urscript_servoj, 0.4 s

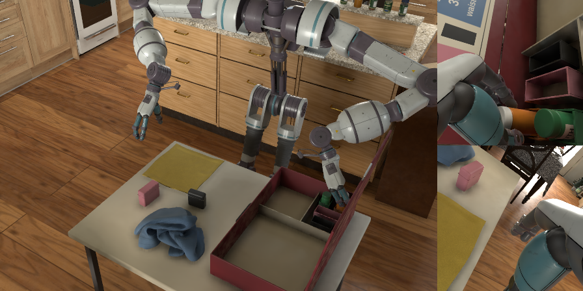R joints 37 84 -57 132 -151 52 -112, 475 -365 132, 0 0 -100, 100 -1 0, 119, tips 21 -14 152, 30 130 154, 6 130 155. L joints 51 80 -76 129 20 -95 84, 421 512 102, -24 42 -88, -83 -56 -4, 32, tips 21 -29 154, 30 -82 155, 6 -81 154. Torso joints 552. Base. Camera 1819 787 1360, -69 -41 -60, -52 86 1
servoj([0.6487, 1.4736, -0.9897, 2.3103, -2.6275, 0.9133, -1.9532]) # right
rq_move(0) # right
set_thumb([0.021, -0.014, 0.152]) # right
set_index([0.030, 0.130, 0.154]) # right
set_middle([0.006, 0.130, 0.155]) # right
servoj([0.8910, 1.3962, -1.3314, 2.2460, 0.3448, -1.6498, 1.4744]) # left
rq_move(186) # left
set_thumb([0.021, -0.029, 0.154]) # left
set_index([0.030, -0.082, 0.155]) # left
set_middle([0.006, -0.081, 0.154]) # left
set_torso([0.552])
set_base([0.000, 0.000, 0.0000])

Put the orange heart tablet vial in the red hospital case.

servoj([0.8809, 1.3887, -1.3359, 2.2365, 0.3339, -1.6434, 1.4825]) # left
rq_move(219) # left
set_thumb([0.023, -0.046, 0.150]) # left
set_index([0.030, -0.068, 0.151]) # left
set_middle([0.006, -0.076, 0.153]) # left
set_base([0.000, 0.000, -0.0002])
